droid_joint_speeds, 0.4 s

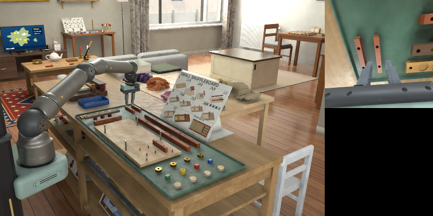R joints -16 64 -19 40 26 75 109, 754 154 71, 4 15 -99, -96 30 0, 29. Torso joints 407. Base. Camera -558 -1156 693, 73 59 -34, 63 -78 0

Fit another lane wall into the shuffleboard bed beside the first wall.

[0.00, 0.05, 0.02, 0.11, 0.01, -0.17, -0.07, 0.74, 0.000, 0.000, 0.000, 0.000]
